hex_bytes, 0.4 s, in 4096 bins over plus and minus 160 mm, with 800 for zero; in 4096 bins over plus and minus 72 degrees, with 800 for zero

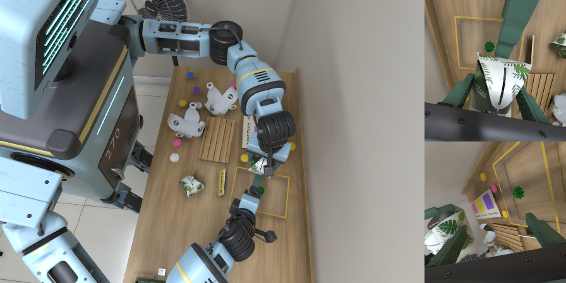R 106 764 224, 32 58 75, -22 82 -53, 100. L 139 720 308, 0 100 0, -92 0 39, 70. Base. Camera 1735, -3 88 47, 100 3 0

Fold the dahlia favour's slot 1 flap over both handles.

7F87AD85D80080080016D80080080080080080063F800800800
